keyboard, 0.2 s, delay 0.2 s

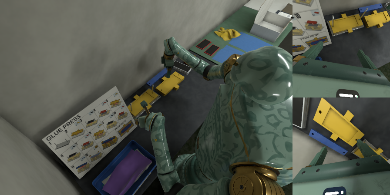R 138 856 872, -1 100 0, 10 0 -99, 95. L 4 810 481, -15 78 60, 97 -1 26, 110. Base. Camera 992, 0 80 60, 100 0 0

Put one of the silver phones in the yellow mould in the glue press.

R> d28 f8 w32 e6 x3
